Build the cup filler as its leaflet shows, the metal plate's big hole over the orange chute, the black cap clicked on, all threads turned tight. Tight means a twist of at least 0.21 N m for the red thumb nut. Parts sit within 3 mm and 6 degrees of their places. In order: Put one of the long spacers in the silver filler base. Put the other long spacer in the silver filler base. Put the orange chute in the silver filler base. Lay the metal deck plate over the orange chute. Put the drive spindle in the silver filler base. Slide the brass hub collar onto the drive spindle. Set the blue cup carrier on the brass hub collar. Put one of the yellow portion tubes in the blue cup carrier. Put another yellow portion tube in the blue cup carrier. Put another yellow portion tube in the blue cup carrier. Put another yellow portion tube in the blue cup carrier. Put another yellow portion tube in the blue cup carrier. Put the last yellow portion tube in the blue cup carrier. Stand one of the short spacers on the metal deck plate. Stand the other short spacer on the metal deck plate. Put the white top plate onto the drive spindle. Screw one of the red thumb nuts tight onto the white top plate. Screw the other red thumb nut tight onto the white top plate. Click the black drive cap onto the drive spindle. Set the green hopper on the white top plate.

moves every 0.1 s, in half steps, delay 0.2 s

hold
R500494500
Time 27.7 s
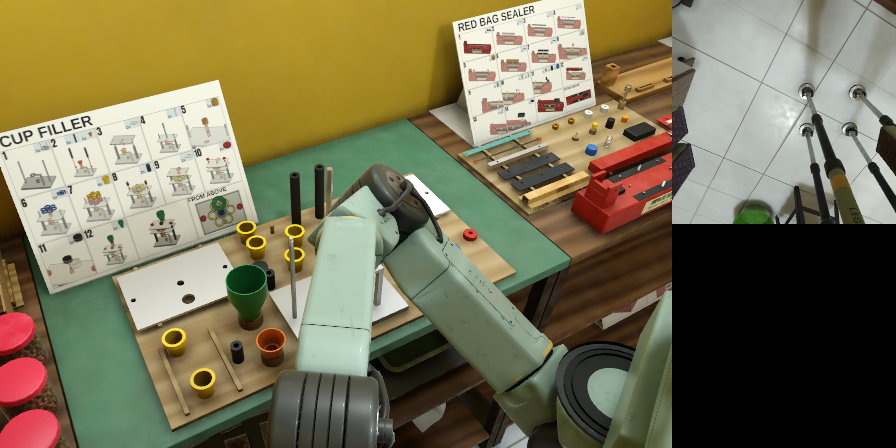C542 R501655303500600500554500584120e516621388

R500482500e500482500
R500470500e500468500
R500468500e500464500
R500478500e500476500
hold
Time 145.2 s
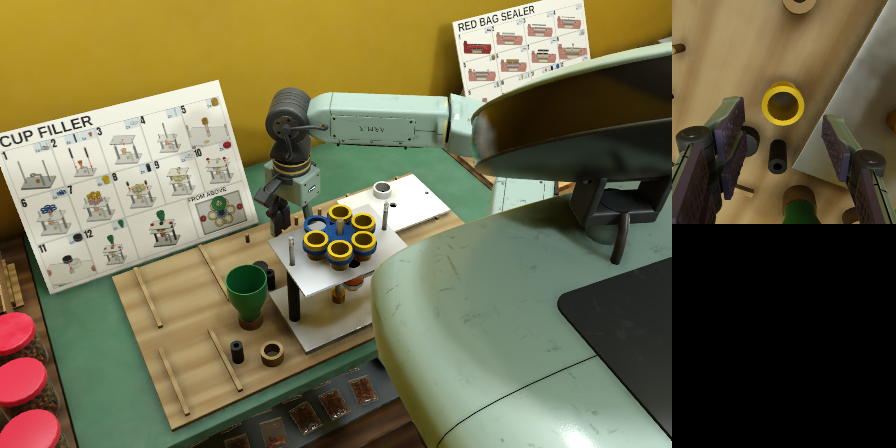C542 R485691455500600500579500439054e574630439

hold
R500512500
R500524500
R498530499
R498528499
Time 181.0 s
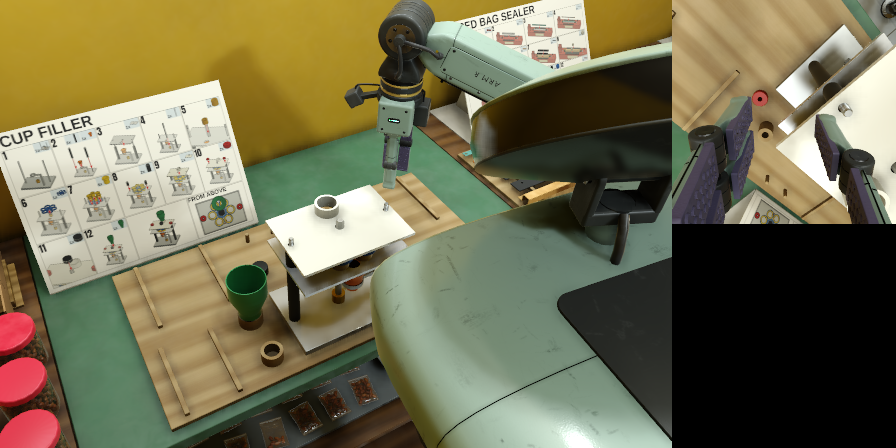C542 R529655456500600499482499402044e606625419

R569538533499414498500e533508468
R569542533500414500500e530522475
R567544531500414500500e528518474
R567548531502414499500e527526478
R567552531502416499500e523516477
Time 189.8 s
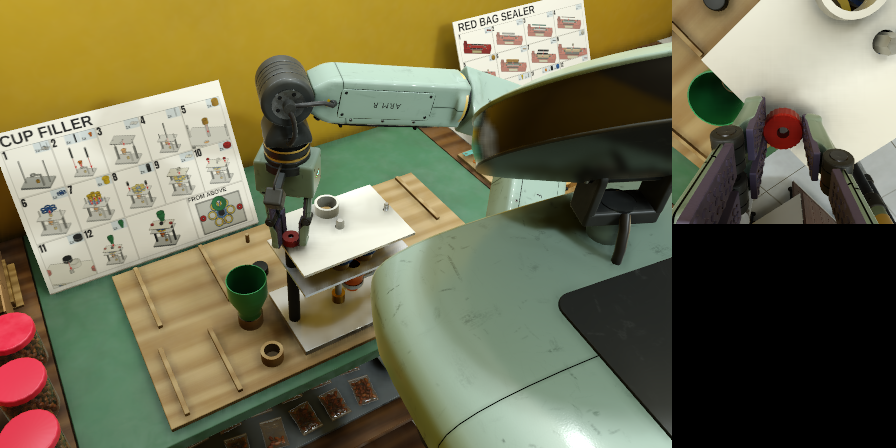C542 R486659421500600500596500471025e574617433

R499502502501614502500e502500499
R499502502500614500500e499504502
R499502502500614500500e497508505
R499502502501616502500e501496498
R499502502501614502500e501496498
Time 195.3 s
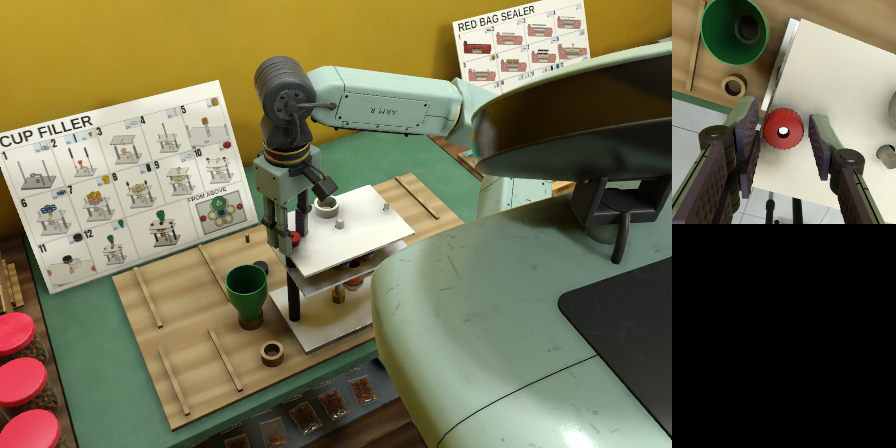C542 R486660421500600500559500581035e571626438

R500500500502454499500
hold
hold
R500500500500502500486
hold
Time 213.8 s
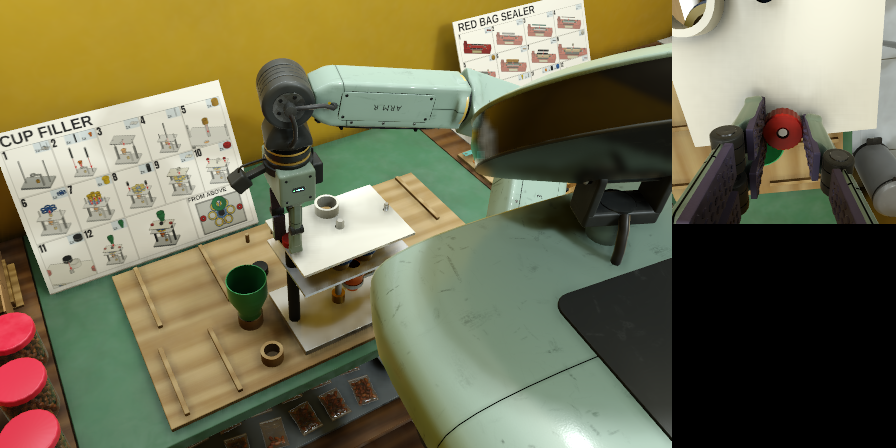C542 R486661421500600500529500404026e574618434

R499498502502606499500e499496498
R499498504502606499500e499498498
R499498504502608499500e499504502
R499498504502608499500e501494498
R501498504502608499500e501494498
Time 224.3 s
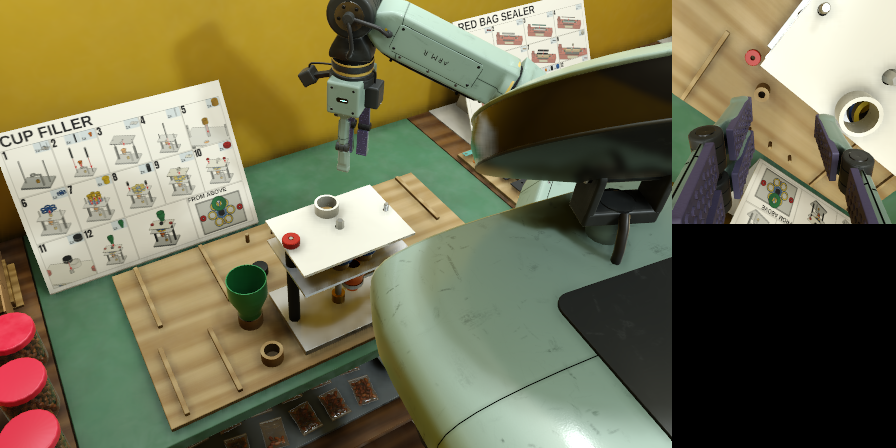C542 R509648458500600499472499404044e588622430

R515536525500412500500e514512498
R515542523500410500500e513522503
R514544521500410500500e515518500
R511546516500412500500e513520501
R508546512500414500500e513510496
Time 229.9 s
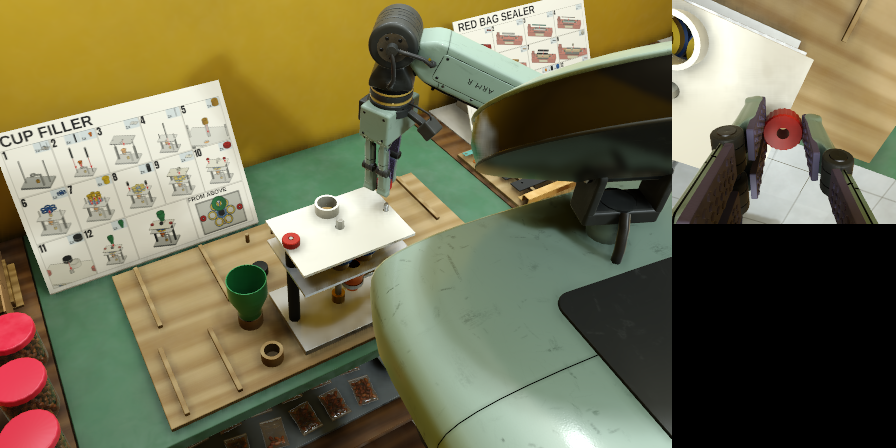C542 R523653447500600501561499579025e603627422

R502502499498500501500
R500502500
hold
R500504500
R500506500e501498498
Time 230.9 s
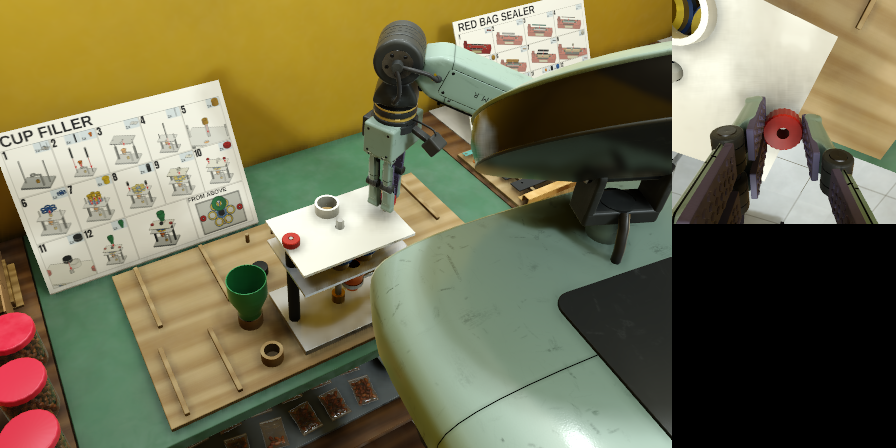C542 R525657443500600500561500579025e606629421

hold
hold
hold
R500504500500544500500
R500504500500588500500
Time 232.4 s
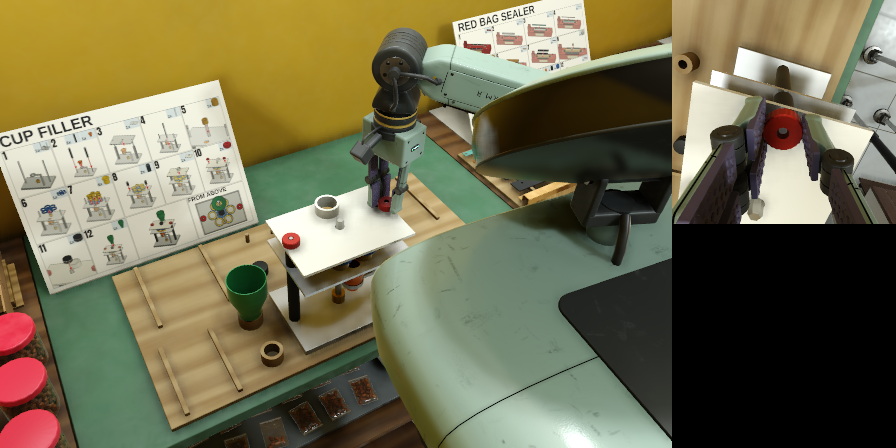C542 R525659443500600500564500423025e607617412

R499504502500612500500e499508504
R499504502500610500500e500500500
R499504502500614500500e499496498
R499504504502616499500e499502502
R499504504502612499500e500508506
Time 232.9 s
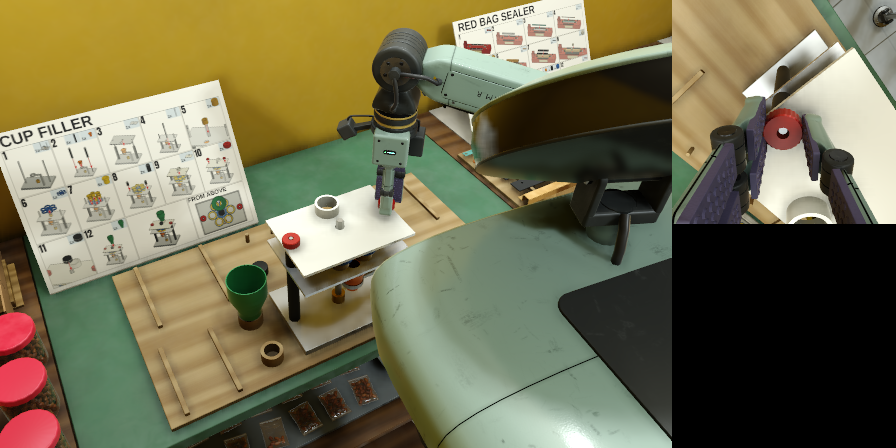C542 R525660443500600500470500405025e608617412

R499504504500614500500e499498498
R499504504500614500500e499496498
R499504504502612499500e501502502
R501502504502612499500e501504502
R501502504500612500500e500502500
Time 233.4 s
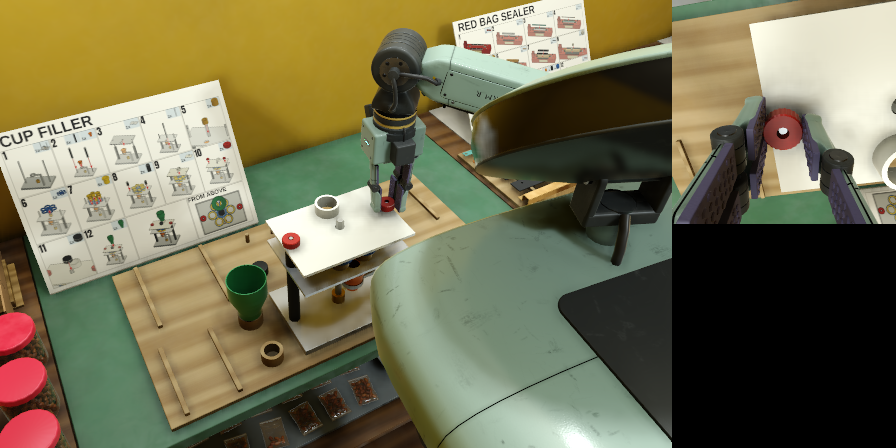C542 R524660443500600500403500474025e607617412

R501502504500612500500e499498498
R501502504502614499500e499496498
R503502503502612499500e500500500
R503502503500614500500e501506504
R503502503500614500500e500488492
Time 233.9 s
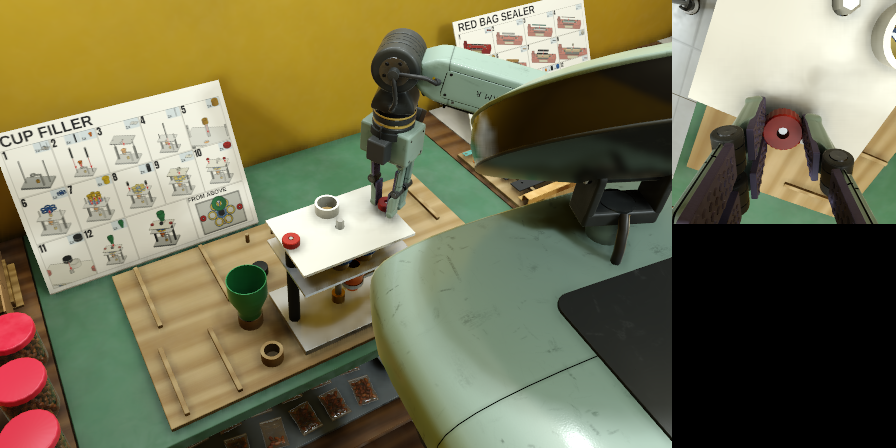C542 R524660443500600500425500567025e607617412

R502502501500608500500e498478484
R502502501499570498500
hold
hold
hold
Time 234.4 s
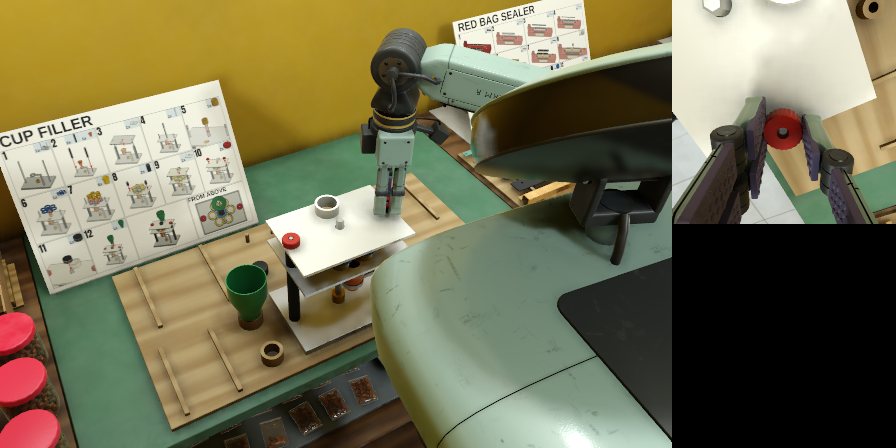C542 R524660443500600500496500600025e607614410

R502502501500502500510
hold
hold
hold
hold
hold
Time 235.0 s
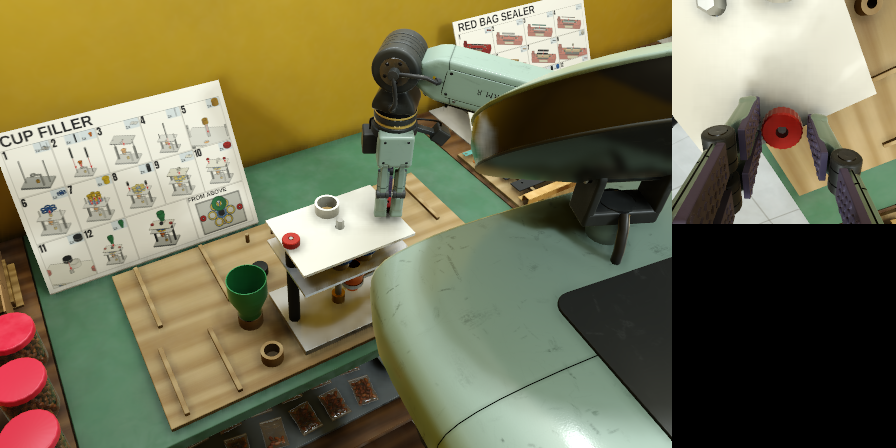C542 R525660443500600500497500600035e607614410

R500500500500490500500e500510508
R500500500500476500500e502518514
R500500500500450500500
R500500500500420500500
R500500500500398500500e496556538
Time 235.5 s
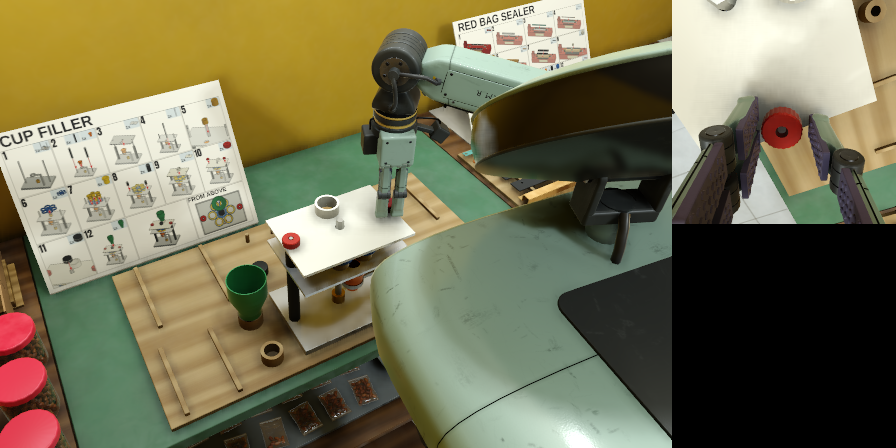C542 R525660443500600500485500599035e608615411

R500500500500388500500e497550532
R500500500502390499500e495526518
R499500498502392499500e497502503
R499500498499392498500e499494498
R500502500499390498500e498498501
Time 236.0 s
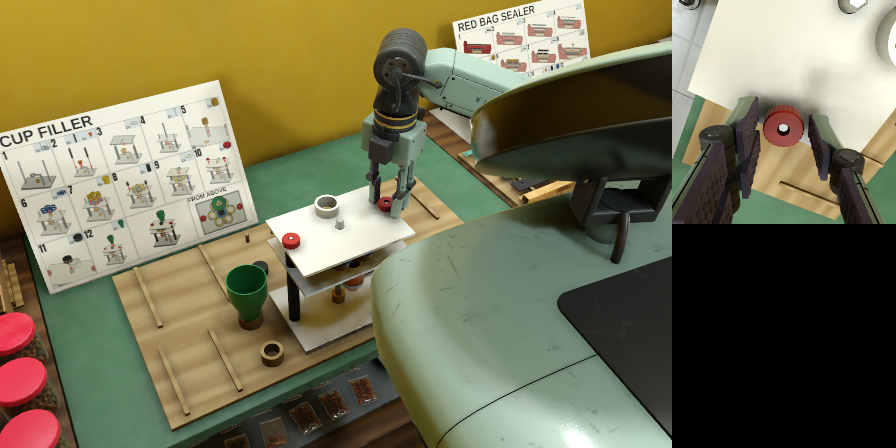C542 R525660443500600500412500547035e607626418

R501500502500388500500e500500500
R500500500500390500500e501498498
R500500500500388500500e500502500
R500500500500390500500e500500500
R500500500500392500500e501498498
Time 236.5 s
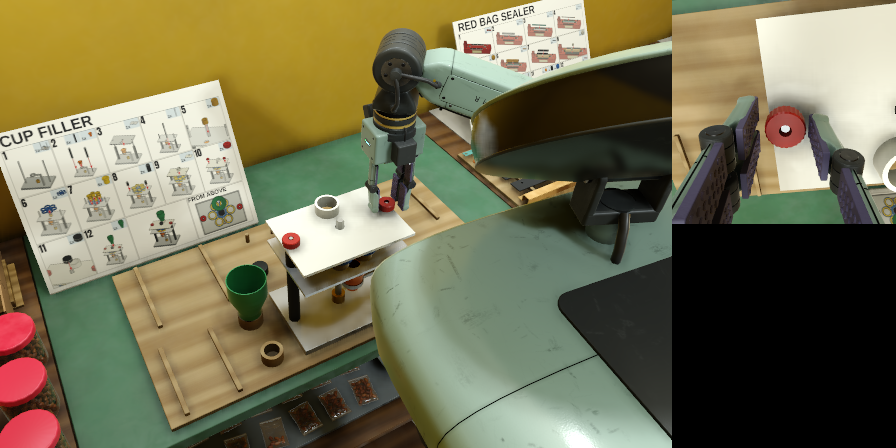C542 R525660443500600500413500451035e607625418

R500500500500388500500e500500500
R500500500500390500500e500500500
R500500500500390500500e499496498
R500500500500388500500e500500500
R500500500500390500500e498500501
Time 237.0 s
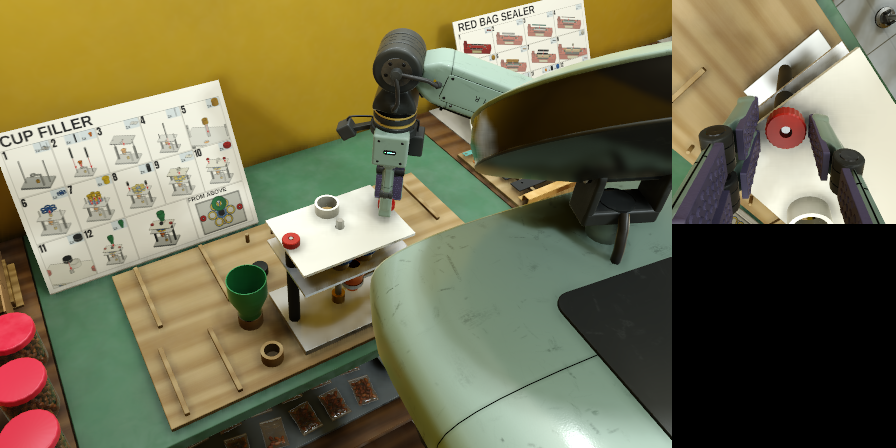C542 R525660443500600500493500400035e607626418

R500500500500392500500e500500500
R500500500500390500500e500500500
R500500500500390500500e498498501
R500500500499388498500e497504505
R500500500499390498500e497504505
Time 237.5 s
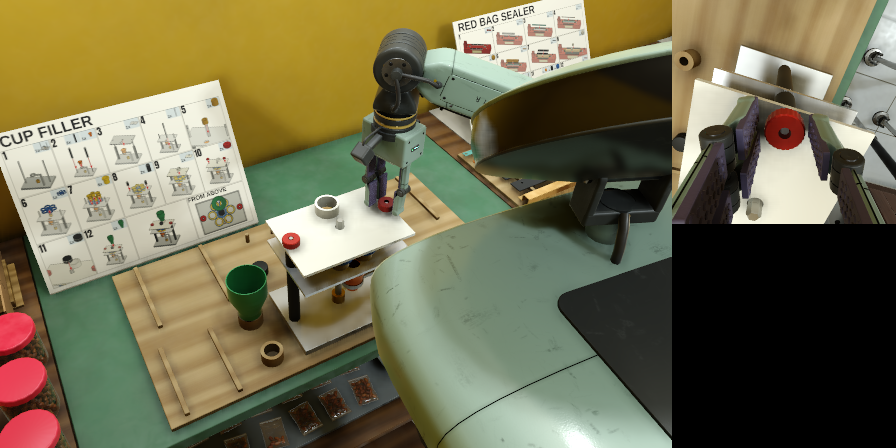C542 R525660443500600500580500439035e607626418

R500500500500388500500e501498498
R500500500500390500500e502502499
R500500500500388500500e500500500
R498500501500388500500e498514509
R500500500500390500500e500510506
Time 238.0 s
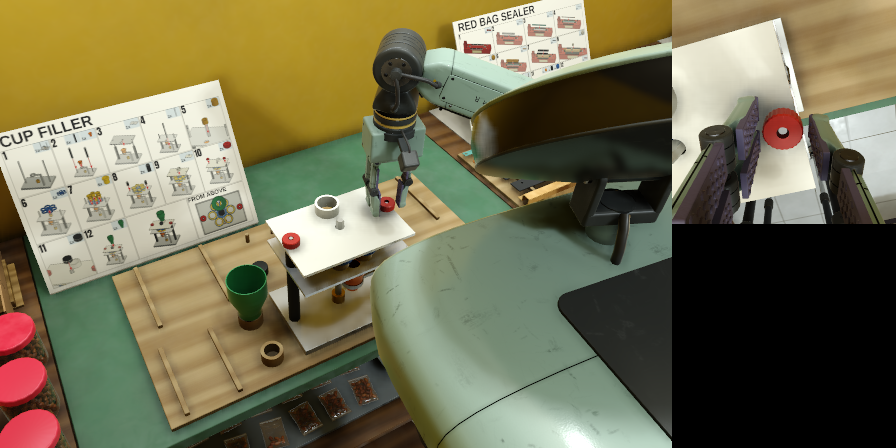C542 R525660443500600500597500524035e607626418

R500502500500412500500e500510506
R502500499500456500500
R500500500
hold
R500500500500500500486
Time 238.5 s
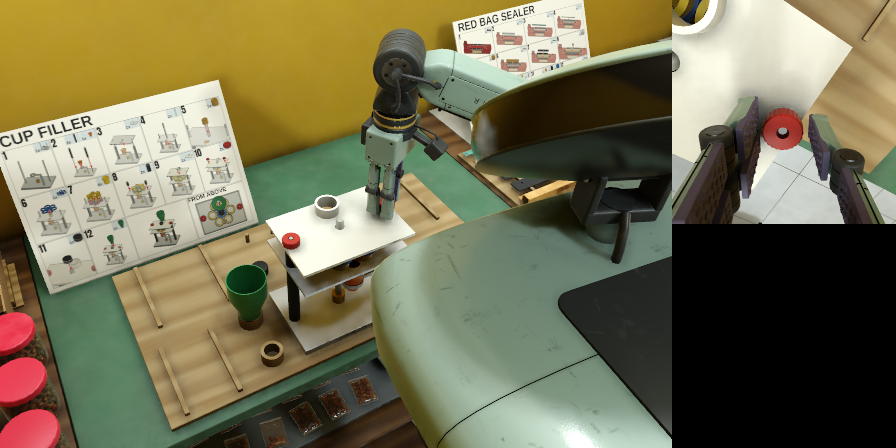C542 R525660443500600500550500587035e607628420

R500500500
hold
hold
hold
hold
R501500502502524499500
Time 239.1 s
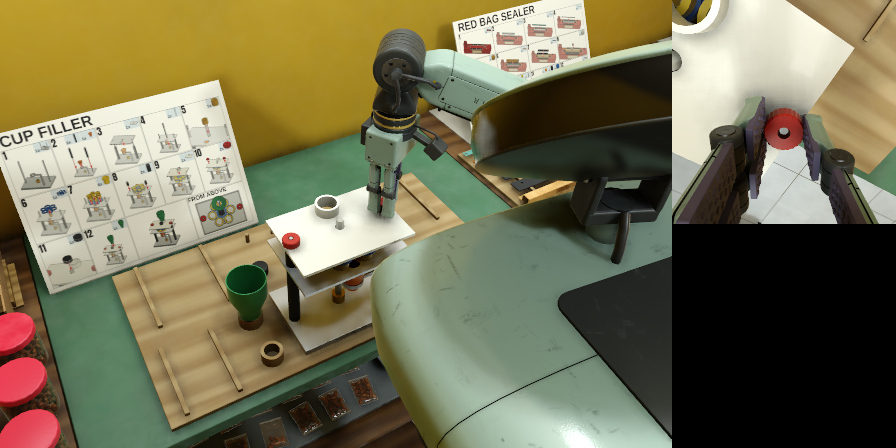C542 R524660443500600500550500587026e607628420

R501500502502566499500
R501500502500596500500e505446465
R501500502500608500500
R501500502500608500500e499464475
R501500502500610500500e498478486
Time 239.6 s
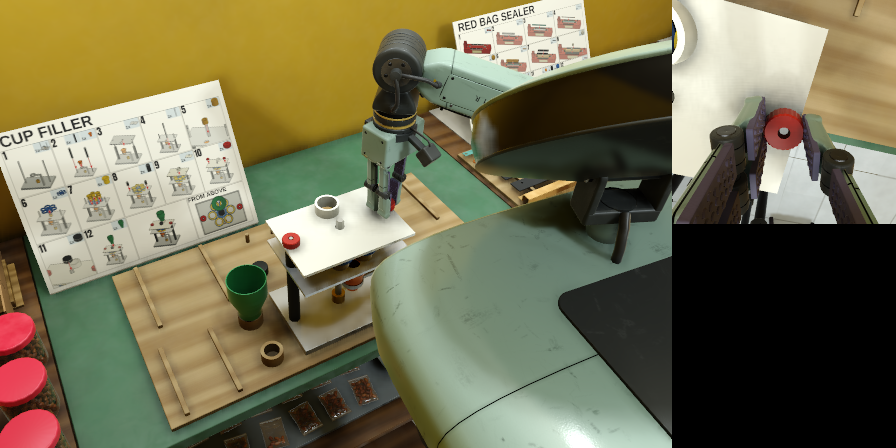C542 R524660443500600500573500568025e607623416

R501500502500610500500e498490494
R501500502500610500500e499502502
R501500502500610500500e498496499
R501500502500606500500e498496499
R501500502500606500500e499502502
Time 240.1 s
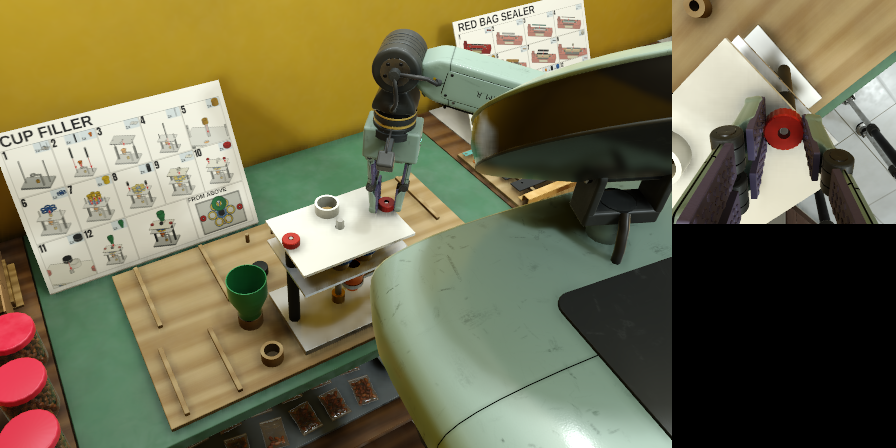C542 R525660443500600500595500468025e608617413

R501498502500608500500e497506505
R501498502500608500500e498498501
R499498502500606500500e498498501
R499498502500608500500e497498503
R499498502500608500500e498496499
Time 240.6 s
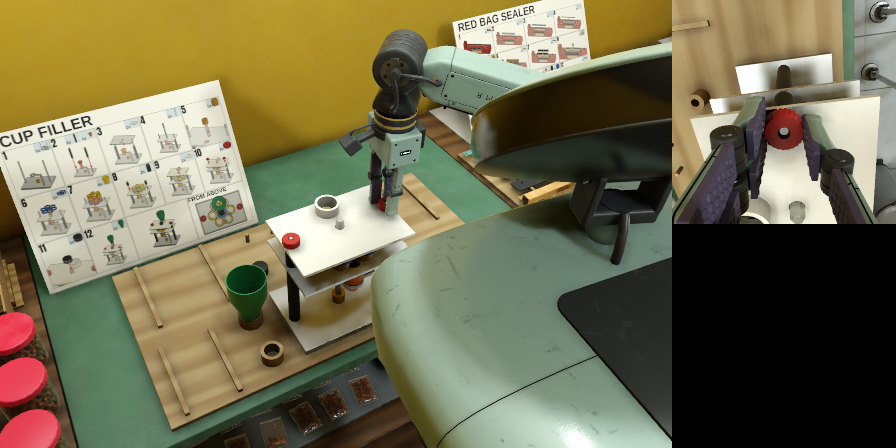C542 R525660443500600500528500404025e608618412

R499498502500608500500e498498501
R499498502500608500500e498500501
R499498502500608500500e498498501
R499498502500608500500e499502502
R501498502502608499500e500500500
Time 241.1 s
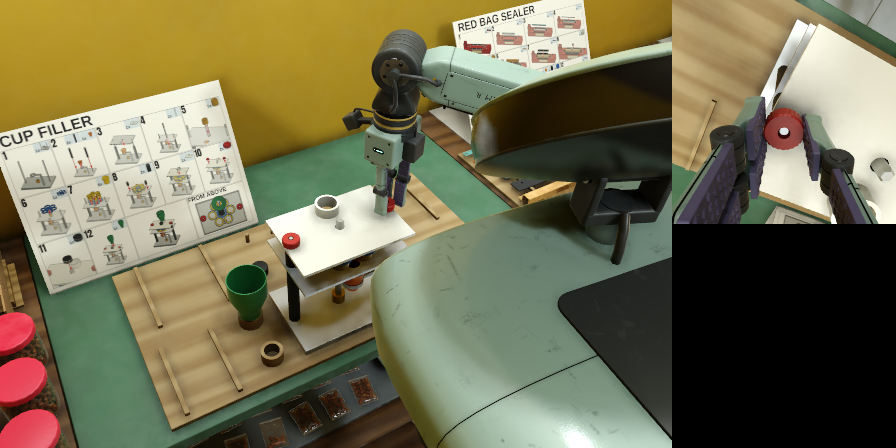C542 R525660443500600500444500417025e608617412

R501498502502610499500e499496498
R501498502500610500500e500500500
R501498502500608500500e499496498
R501498502502606499500e499496498
R501498502502608499500e498498501
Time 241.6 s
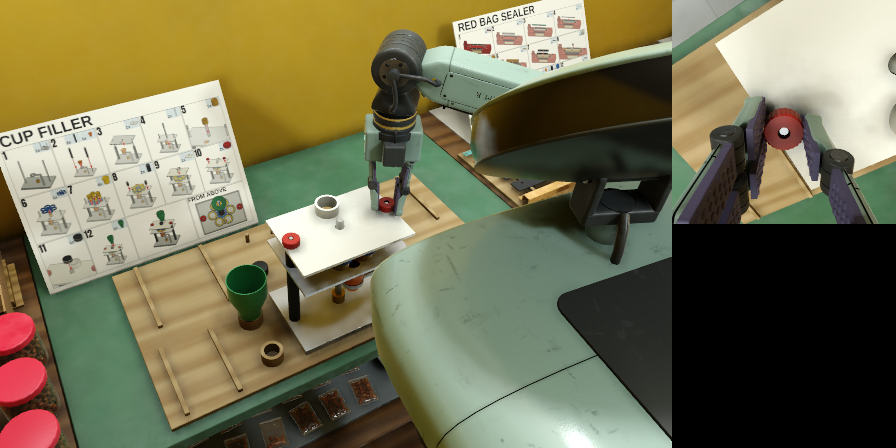C542 R525660443500600500400500501025e608617412

R501498502500608500500e500508506
R501498502500610500500e499492496
R501498502500608500500e498478486
R501498502500610500500e497482488
R501498502500584500500e498496499
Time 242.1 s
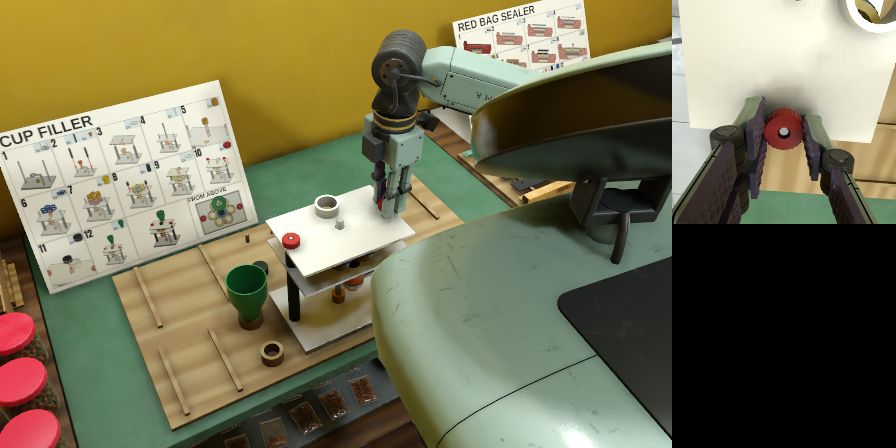C542 R524660443500600500452500588025e608617412

R501498502500544500500
hold
hold
R501498502500500500510
hold
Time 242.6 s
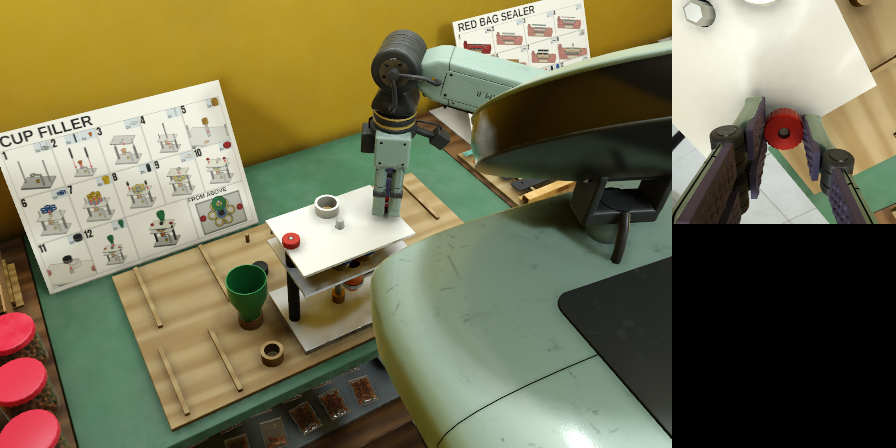C542 R524660443500600500508500600025e608615411

hold
hold
R500500500500496500500
R500500500500484500500
R500502500500466500500
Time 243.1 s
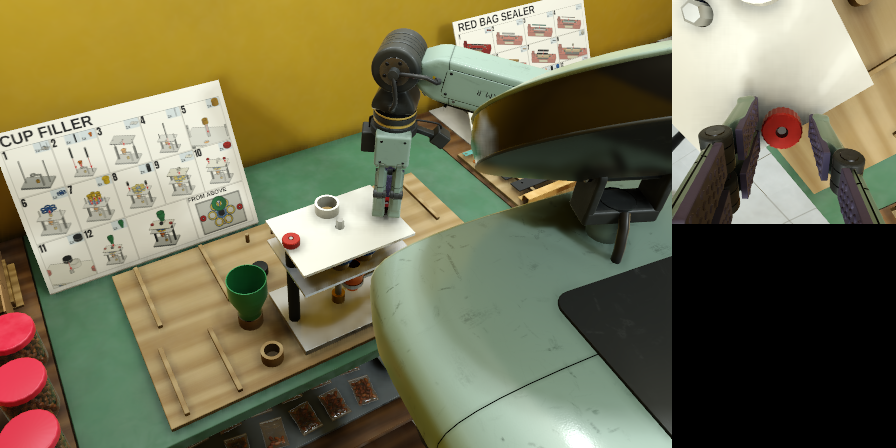C542 R524660443500600500509500600036e607615411

R500502500500432500500e501540527
R500502500500404500500
R500500500500390500500
R500500500502386499500e495530520
R500500500502388499500e497506505
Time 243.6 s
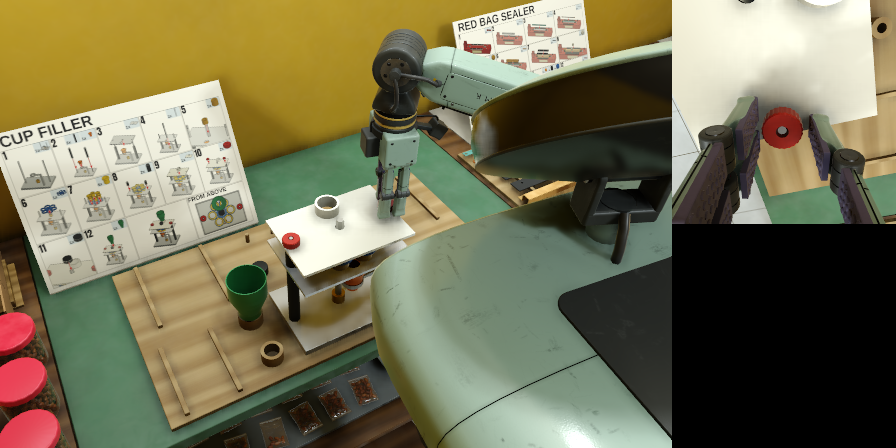C542 R525660443500600500465500594036e608622416

R500500500499388498500e498498501
R500500500499386498500e498498501
R500502500500384500500e501494496
R500500500500386500500e502500499
R500500500500388500500e501504502
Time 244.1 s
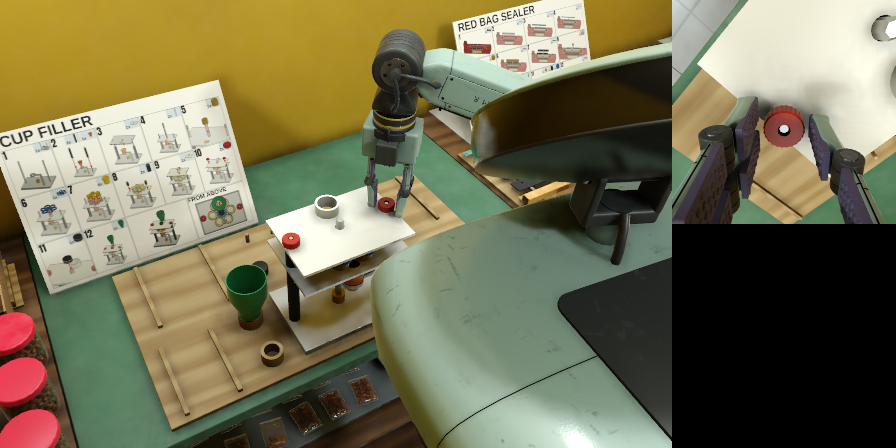C542 R525660443500600500404500529036e607626418

R500500500500388500500e501498498
R500500500500388500500e500502500
R500500500500388500500e501504502
R500500500500386500500e501496498
R500500500500386500500e500500500
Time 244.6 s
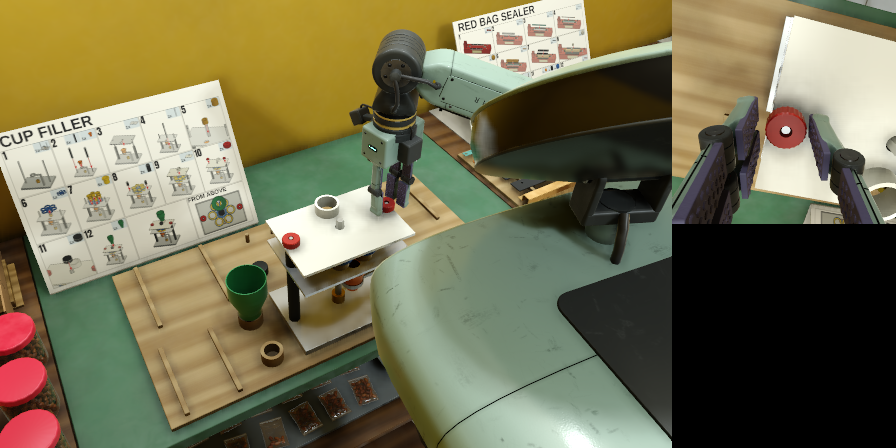C542 R525660443500600500433500426036e607626418

R499500498500388500500e499504502
R500500500500388500500e499496498
R500500500500388500500e500500500
R500500500500386500500e499502502
R500500500500386500500e499498498
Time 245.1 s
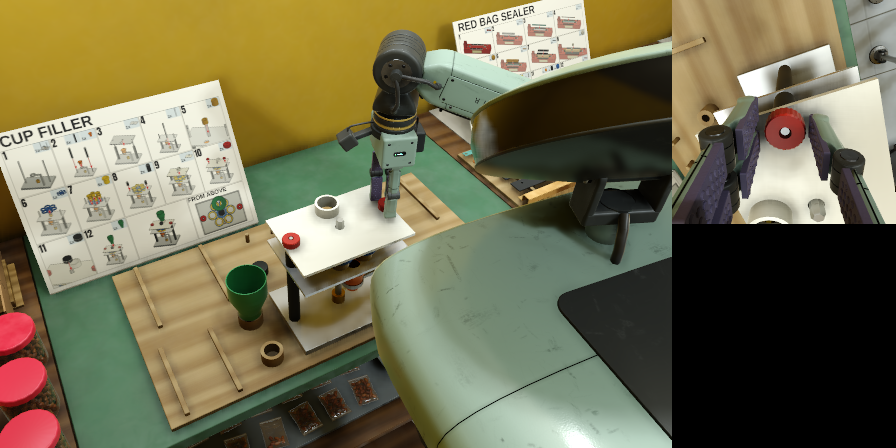C542 R524660443500600500528500404036e607626418

R500500500500386500500e497502503
R500500500499388498500e497504505
R501500502500386500500e499494498
R500500500500388500500e502490493
R500500500500386500500e500502500
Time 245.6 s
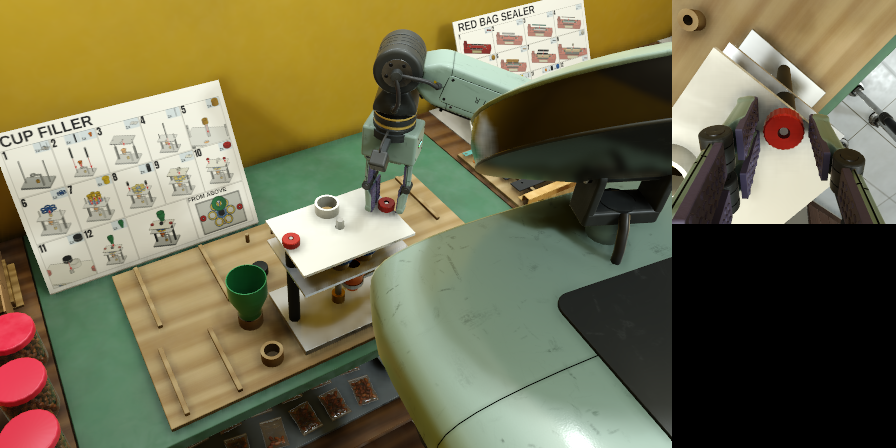C542 R525660443500600500597500474036e607627419

R500500500500388500500e499504502
R500500500500388500500e496514509
R500500500500396500500
R500500500500432500500
R500500500500474500500
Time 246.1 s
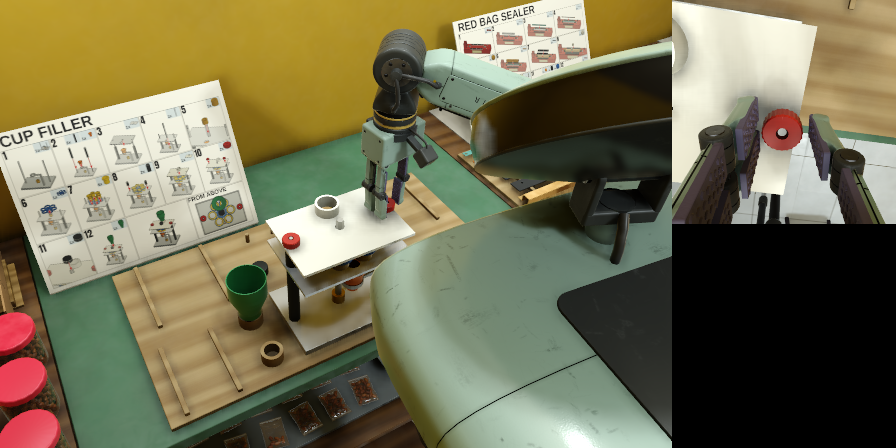C542 R525660443500600500573500569036e607627419

hold
R500500500500500500485
hold
hold
hold
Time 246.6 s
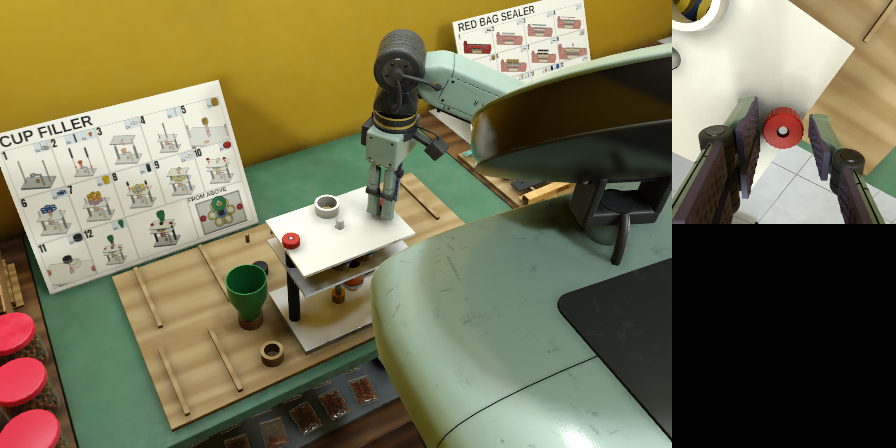C542 R525660443500600500549500587034e606631421

R500500500
hold
R500500500502508499500
R500500500502544499500
R500500500500582500500e506452471
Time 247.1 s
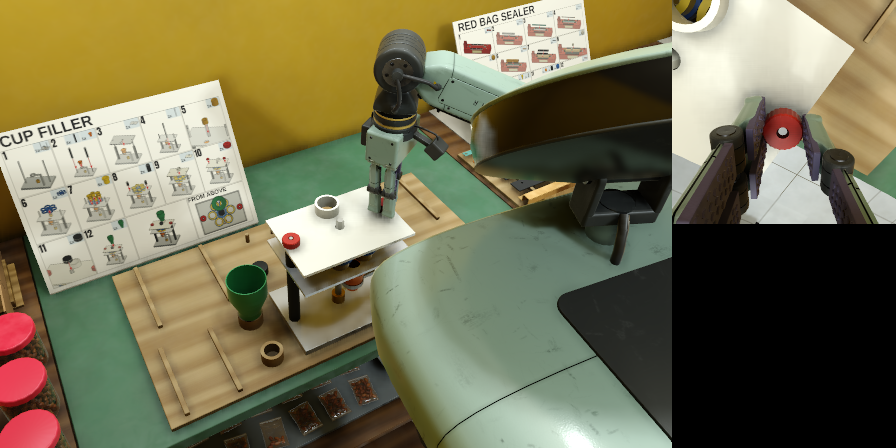C542 R525660443500600500549501587026e606631422

R500500500500602500500
R500500500500608500500
R500500500500608500500
R498500501500606500500e499470482
R498500501500608500500e498496501
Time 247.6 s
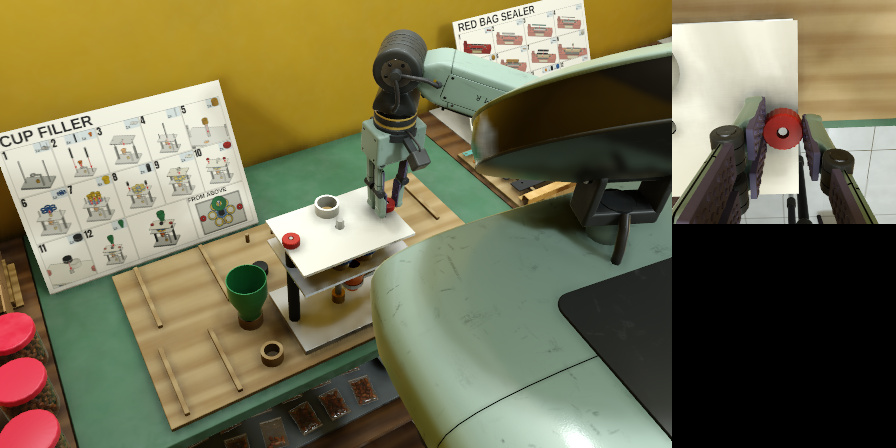C542 R525660443500600500589500545025e608621415

R499500502500608500500e498498501
R499500502500606500500e498496499
R499500502500606500500e499506504
R499500502500606500500e498498501
R499500502500610500500e498496499
